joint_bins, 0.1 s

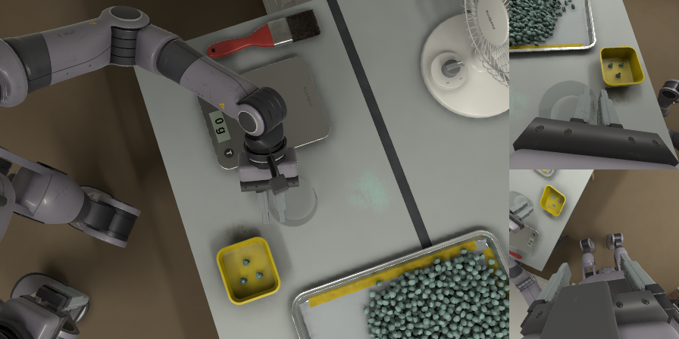R joints 134 0 -93 76 -46 97 -102, 338 42 1128, 0 0 -100, 0 -100 0, 94. L joints 20 47 -8 96 -101 76 -49, 498 314 811, 40 -56 -73, -85 -52 -6, 17. Torso joints 297. Camera 513 221 1790, -8 15 -99, 90 44 -1

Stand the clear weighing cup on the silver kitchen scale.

128 128 128 128 128 128 128 255 128 128 128 128 128 128 128 1 128
